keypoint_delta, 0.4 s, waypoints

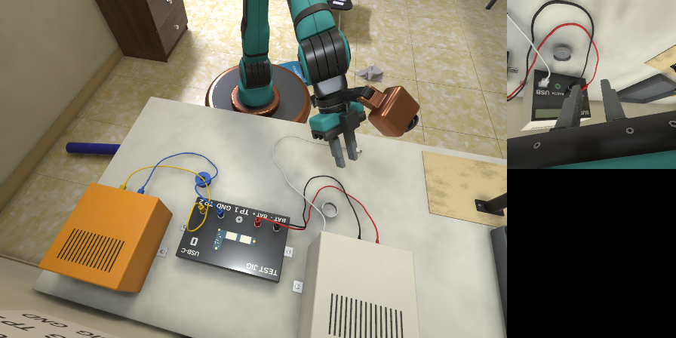R 209 473 296, 34 76 -55, 85 0 53, 27. Camera 607, -1 87 49, 100 1 0

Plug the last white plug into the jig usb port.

R492530555588476525556476556
